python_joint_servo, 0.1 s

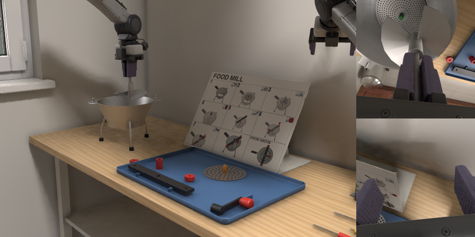R joints -2 16 -34 138 -15 -91 34, 385 -132 377, 72 -1 -70, -1 -100 0, 94. L joints 60 73 -93 83 84 -57 -6, 433 553 269, 0 -1 -100, -31 -95 1, 10. Torso joints 774. Base. Camera -881 -168 447, 90 37 -23, 37 -93 0
right.servo_j([-0.030, 0.272, -0.586, 2.410, -0.267, -1.580, 0.593])
right.gripper.move(0.094)
left.servo_j([1.044, 1.272, -1.624, 1.457, 1.474, -0.998, -0.104])
left.gripper.move(0.010)
torso.move(0.774)
base.move(0.000, 0.000, 0.000)

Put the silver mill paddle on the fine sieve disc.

right.servo_j([-0.030, 0.272, -0.586, 2.411, -0.266, -1.580, 0.593])
left.servo_j([1.011, 1.214, -1.609, 1.284, 1.535, -0.978, -0.259])
left.gripper.move(0.000)
